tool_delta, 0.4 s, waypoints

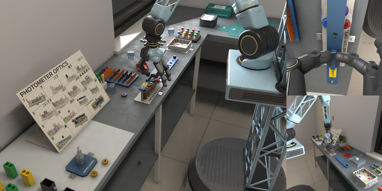R 27 782 1292, -5 100 3, 90 6 -42, 4, tips 0 -15 159, 30 95 176, 0 12 161, -30 95 176. Base. Camera 888, -1 58 82, 100 1 0

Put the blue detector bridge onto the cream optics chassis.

R500501507500500500496t500516490i500500500m500477484r500500500 B500500500
